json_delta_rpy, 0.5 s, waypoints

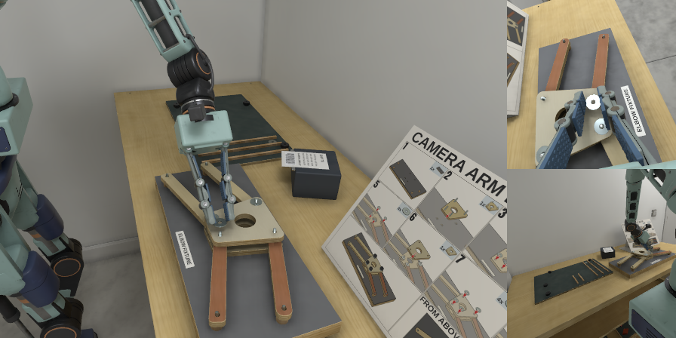R 451 -388 113, 1 -69 -72, -100 -1 0, 22. Base. Camera 302 -897 541, 33 78 -53, 93 -36 5

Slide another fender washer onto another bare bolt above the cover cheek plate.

{"arm": {"position": {"x": -3.6, "y": -9.3, "z": 0.0}, "rotation": {"roll": -0.1, "pitch": -0.1, "yaw": -0.3}, "grip": 0.14}, "base": {"forward": 0.0, "left": -0.1, "turn_left": 0.0}}
